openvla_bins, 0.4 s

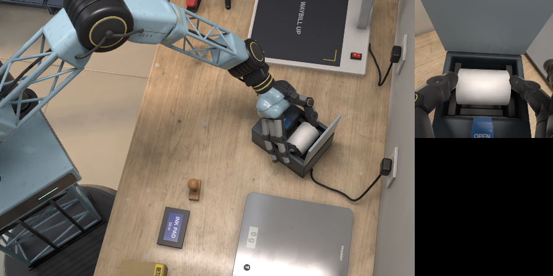R 261 -12 1602, 60 70 38, -66 71 -26, 74, tips 0 -50 176, 30 95 177, 0 47 178, -30 95 176. Camera 1582, -9 -41 -91

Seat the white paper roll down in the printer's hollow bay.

128 127 127 128 128 128 103 128 113 130 128 128 128 128 151 133 128 128 128
